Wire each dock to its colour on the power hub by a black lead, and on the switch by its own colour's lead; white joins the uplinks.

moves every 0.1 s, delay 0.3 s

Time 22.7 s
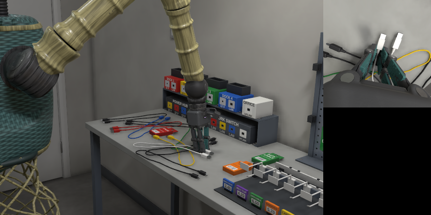C516 R539650635511599491436500423014e494484605

R519469498499473499500e498492455
R527482498499468499500e507504455
R531495500500466498500e515515459
R531503504500466497500e519522465
R529505509500465497500
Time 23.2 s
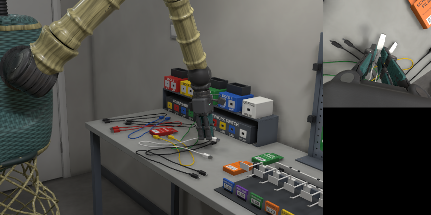C516 R545636634514599494462500408014e492479591

R523505518501465497500
R519504526501466498500
R520507534501467498500e521533487
R523511537502470498500e524538493
R523514530502481498500e520532503
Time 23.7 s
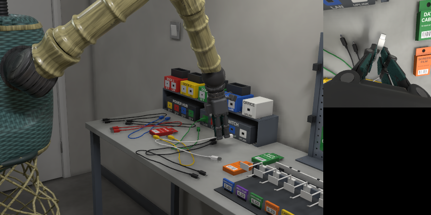C516 R559637640518598505525500403014e501490572

R519513520501493499500e514522510
R510507510
hold
hold
hold
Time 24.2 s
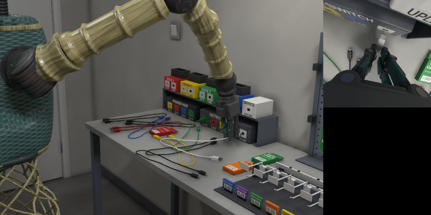C516 R571643654517598512557500418014e512507571

hold
R501500501
R502499502
R503498502
R504499503
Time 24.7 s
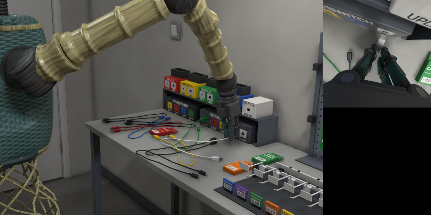C516 R571643654517598512557500418014e512507571

R504500503
R505499504
R505499504500500499500
R506499505
R506499505
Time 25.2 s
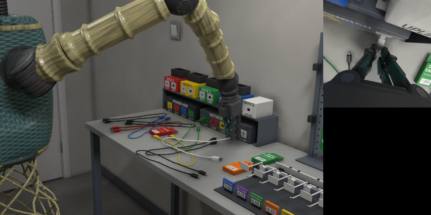C516 R573643655517598512557500418014e513508572

R507499506
R509500506
R510500507
R509500507
hold
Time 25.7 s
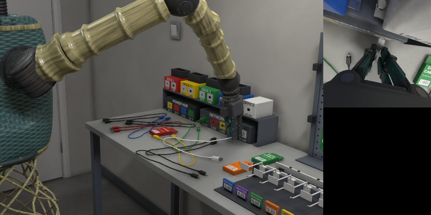C516 R574643656517598511557500418014e513509574

hold
R504500503
R501500502501500498514
R500500501
hold
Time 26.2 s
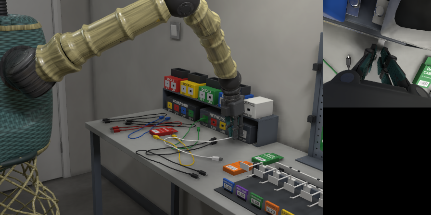C516 R575643657516598511557500418014e514510574

hold
R499497500
R498489498e497496490
R494479497
R486473493500498500500
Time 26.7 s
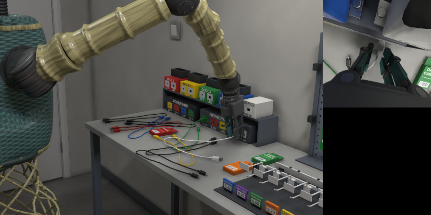C516 R575643657518598512557499418028e513509575

R476475491500494500522
R462483498500485501500
R451491508500476501500e493495479
R449498514499471501500e498502483
R451500517499469501500e502507487
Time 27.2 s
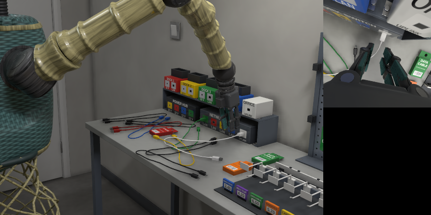C516 R567632654518598513562499422034e509502567

R455501517499468501500e504510491
R458501516499468501500e505512492
R460502515499468501500
R463502515500468501500
R463502514499468501500
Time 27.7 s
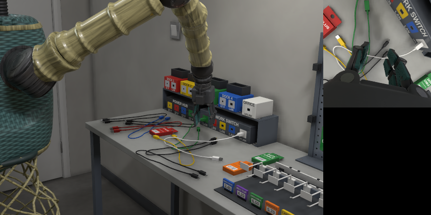C516 R541631661508598518594499466050e507502559

R464501514499468501500e508513502
R465501514499468501500e509514504
R467501514500469500500e507511508
R465501514500468500500e507509512
R465501514500468500500e506506515
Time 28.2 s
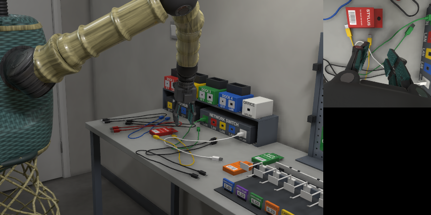C516 R521632669496598517597500526050e511508560

R464501514500468500500e506506519
R464501514499468500500e506506521
R463501515499468500500e506506523
R463501515500469500500
R461501515500469500500
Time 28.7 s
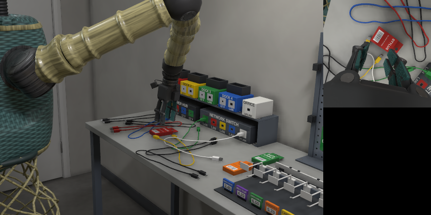C516 R502633676488599511565500576050e514512567

R458501516500468500500
R455501518500468499500e501503538
R453501519500469499500
R454502518500473500500
R456501517501477500500
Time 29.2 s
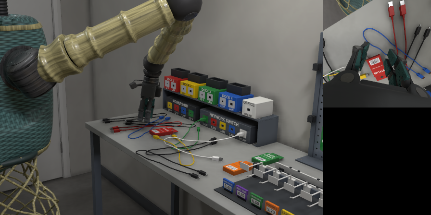C516 R481633684485599501510500599050e515513583

R466501512501483500500e497502529
R478501508500490501500
R490501504
R497500501
hold
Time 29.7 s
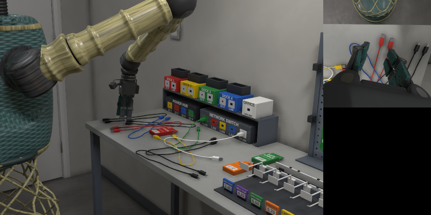C516 R459634693487599495468501595050e513513604

hold
hold
hold
R500507502500499500476
R501516502
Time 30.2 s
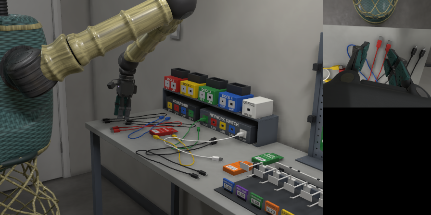C516 R457634693487599495466500594050e513514607

R502528503500498500500
R501535503e505520516
R500528501e504517512
R500515500e502509506
R500505500501500499500
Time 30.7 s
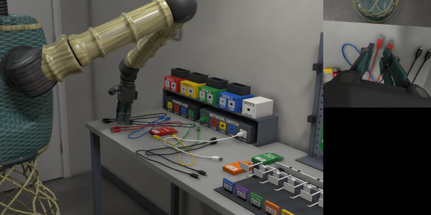C516 R458643694487599494464500593026e514517610

R499501500
hold
R500500500500500500474
hold
hold
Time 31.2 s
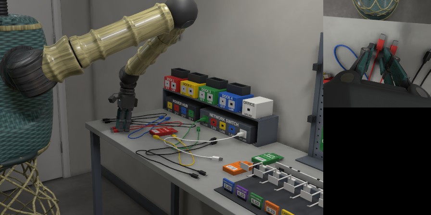C516 R458649694487599495464500593026e515522614

hold
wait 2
R500487500500501500500
R501474500500504500500
R504461500500515500500e495477478
R510455499500526500500e494474469
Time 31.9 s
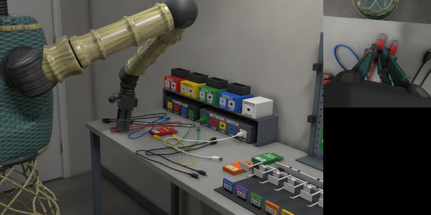C516 R458649694487599495464500593014e515522614

R521462497500531500500e495477465
R530476496499532501500
R534490497499532501500
R534498497500532500500
R533502496500532499500e497493484
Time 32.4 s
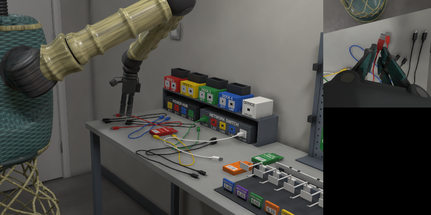C516 R463631694487599500497499600014e512510601

R531503496500532499500
R530503496500531500500
R530503497500532500500
R530502497499532500500e494490496
R529502497499532499500e494490498
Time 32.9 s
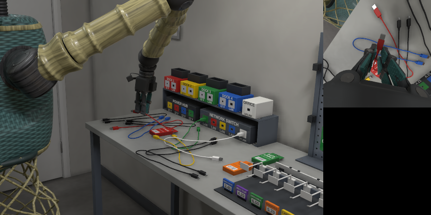C516 R481629692488599508555500584014e511505590

R529502497500532499500
R529503497500532500500
R529503497500532500500
R529502497500532499500e490486511
R530503497499532499500e491487512
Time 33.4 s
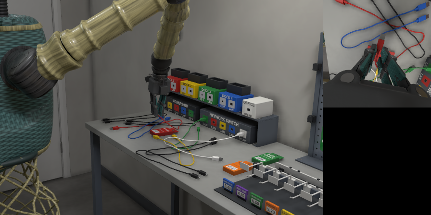C516 R497630690494599513593500538014e508500587

R531503497499532500500e491489514
R533503497500532500500e491490515
R534503497500532499500e492491517
R537504498500533499500e494494520
R540506499499532499500e496498522
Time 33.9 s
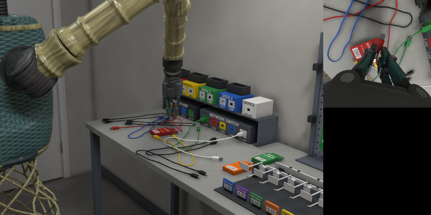C516 R514632688503599514598501478014e504494592

R544513504499530499500
R546519510500526499500
R536519513500516499500
R522516510
R509508506
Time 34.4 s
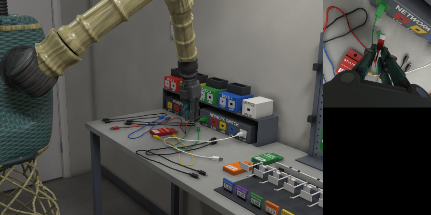C516 R535635688510599509568500427014e502493603

hold
hold
hold
hold
R500500500
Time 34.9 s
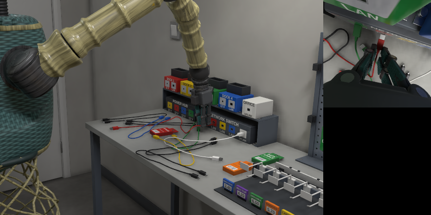C516 R546642692512599508557500418014e504500611

R501500501
R502500502
R504500503
R505500503e504506497
R506500504e504506497
R507501505501500500500e503505499
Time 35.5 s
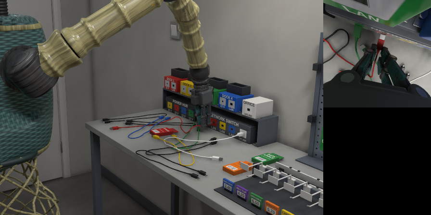C516 R547642693512599508557500418014e505500611

R506501505
R507500505
R509501506
R510501507
R510501507
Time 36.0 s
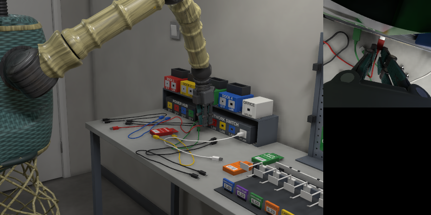C516 R548642694511599508557500418014e506502610

hold
hold
R503502502
R500501501501500499514
R500501500
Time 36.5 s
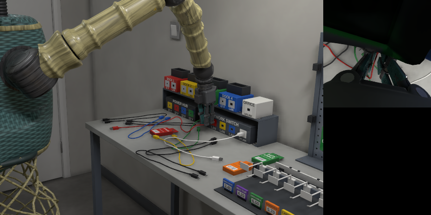C516 R550642695511599507557500418014e507504610

hold
R499500500500500499500
R498498500
R497490499
R495482497
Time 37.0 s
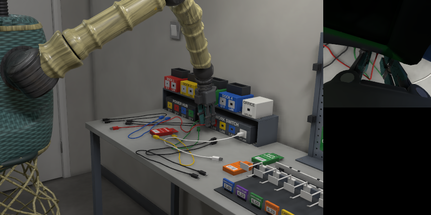C516 R550642695511599508557500418028e507503611

R489476492499497501500
R483476487498493503522e498488474
R484484484496484506500
R489494482493476508500
R494502484490473509500
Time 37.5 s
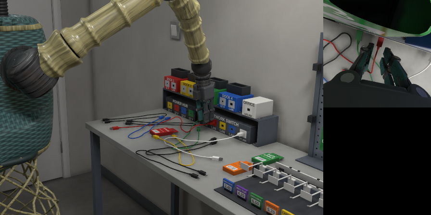C516 R547636693511599508558500419028e504498607

R495503486489473508500
R495503486489472507500e509516500
R495503485488473506500e507513504
R496504485489476504500e504508507
R497504487491479502500
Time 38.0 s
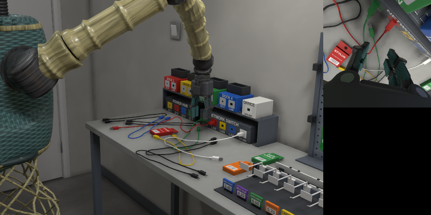C516 R542632684498600496586500448050e509502597

R496503489493485501500
R497501491495490501500
R498501495
R499501498499499500500
hold
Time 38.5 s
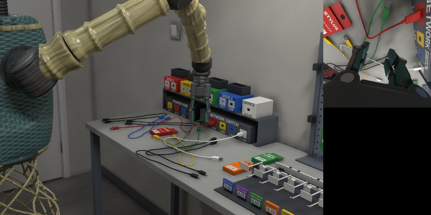C516 R540634677497597476599500488050e510506599

hold
hold
R500507501500500500464
R500516502
R500528503e507517510
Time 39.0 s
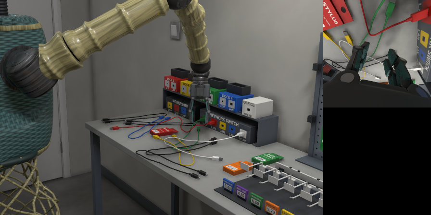C516 R539634675498597474600500492050e510506600

R500534503e509521511
R499527501
R499514500
R499504500
hold
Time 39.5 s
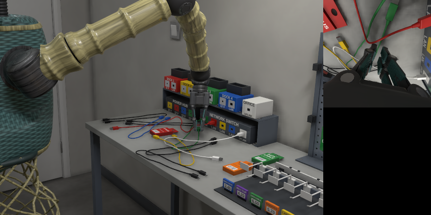C516 R539645677497596474600500492014e513512604

R500500500500500500486
hold
hold
hold
hold
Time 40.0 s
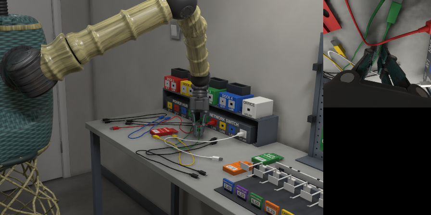C516 R539649677497597474600500492014e514514605

hold
R500498496
R499496490
R499497476
R499499466e501494472
R498501470
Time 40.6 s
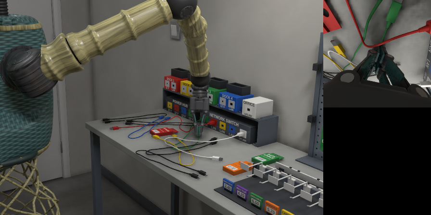C516 R539649676497597474600500492003e513514605

R499503479500500500523
R499502491
R499500498
hold
hold
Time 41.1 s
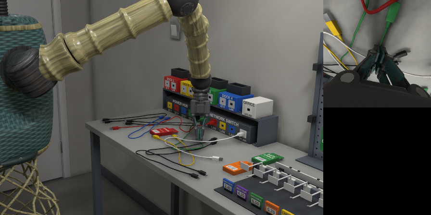C516 R539649662498597475600500492007e514511594

hold
hold
R500500504501500500500
R501500509504500500500
R501500514509500499500
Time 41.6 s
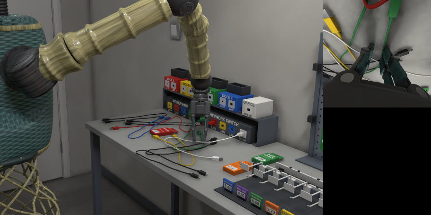C516 R539649662498597474600500492026e514510593

R501499519514500499500
R501499521515500499500
R502500521514500499500
R501501521509500499500e504508494
R501501518
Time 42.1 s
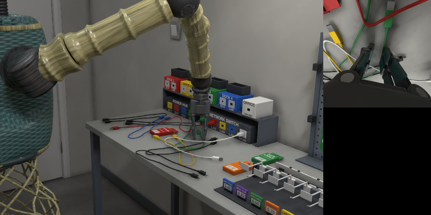C516 R540649668499599489600501492026e514511590

R501501513
R500500509
R500500504
hold
hold
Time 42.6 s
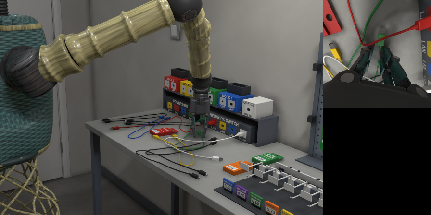C516 R540649678500600499600500492026e516514589

R499500500500500500474
hold
hold
hold
hold
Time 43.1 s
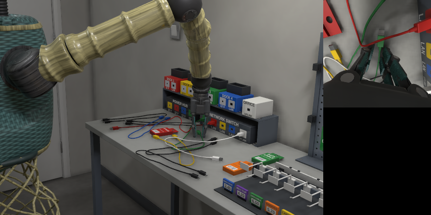C516 R540649678500600500600500492019e516515590

hold
R500500500500500500515
hold
hold
hold
R499499505
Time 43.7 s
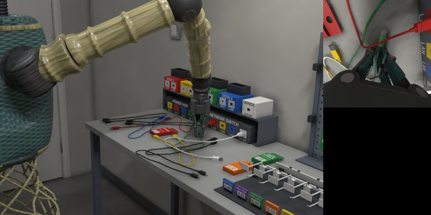C516 R540649678500600500600500492015e516515590

R500499512
R500500513500500500475
R500500507
hold
R500499500
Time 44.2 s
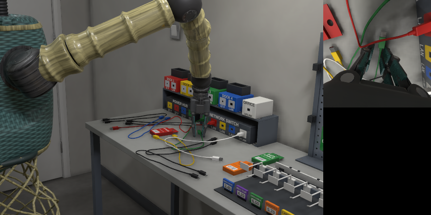C516 R540649680499600500600501492025e516515592

hold
hold
hold
hold
R499498493
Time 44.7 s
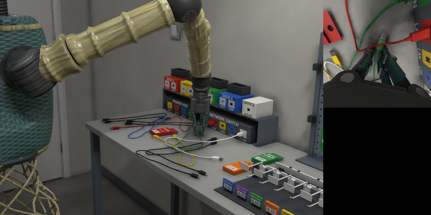C516 R540649682499600500600501492014e516515593

R498496485
R498490478
R497483476500502500500e495489473
R498465485500511500500e490479476
R498451498499521500500e484470488
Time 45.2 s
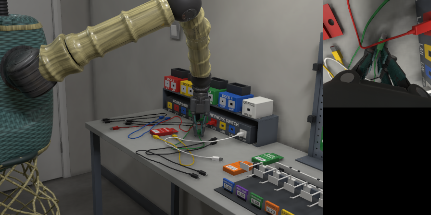C516 R540648678500600500600500492014e516514590

R496450511499528500500
R493460520499532500500
R492468528499534500500e482473527
R492474533500534500500e484478533
R497477539500530500500e486484537
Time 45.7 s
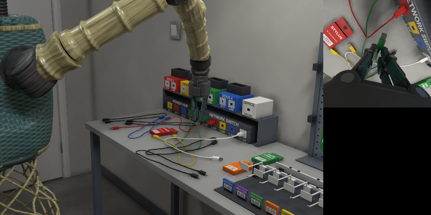C516 R538628675500600500591500459014e509502582

R503481542500524500500e489492539
R510490533500513500500e497502529
R515498521e503507517
R511501508501501499500e504506507
Re501502501
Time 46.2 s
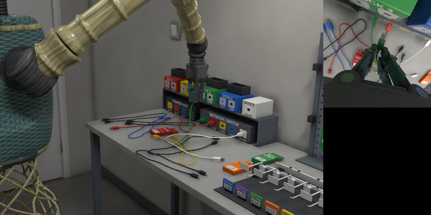C516 R537615695500600500558500418014e501491600

R499499500
hold
hold
hold
R501499501
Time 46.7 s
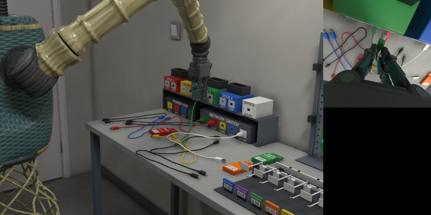C516 R540615698501600500556500417014e502493604

R502499503
R504499504
R504500503
R504500503
R504499503
